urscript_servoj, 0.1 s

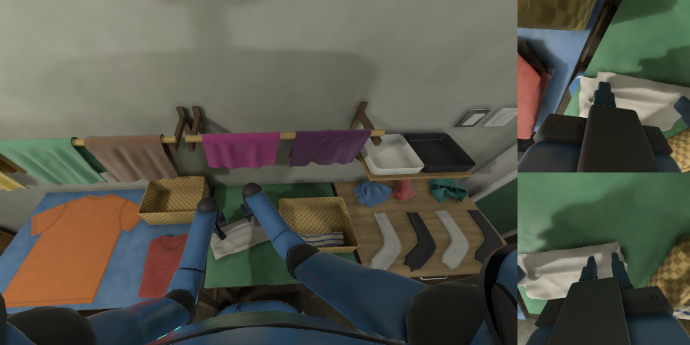R joints -26 24 60 0 -83 4, 524 2 816, 1 1 -100, 38 -92 0, 29. L joints -8 6 85 0 -91 28, 466 163 814, 0 0 -100, 34 -94 0, 0. Torso joints 765. Base. Head -3 52. Camera 106 -4 1684, 62 -3 -78, -5 -100 0
servoj([-0.4555, 0.4177, 1.0394, 0.0008, -1.4466, 0.0620]) # right
rq_move(176) # right
servoj([-0.1359, 0.0990, 1.4805, -0.0011, -1.5833, 0.4819]) # left
rq_move(255) # left
set_torso([0.765])
set_base([0.000, 0.000, 0.0000])
set_head([-0.0526, 0.8998])

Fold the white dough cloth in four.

servoj([-0.4597, 0.4243, 1.0092, -0.0026, -1.4265, 0.0952]) # right
servoj([-0.1362, 0.0975, 1.4674, -0.0011, -1.5662, 0.4818]) # left
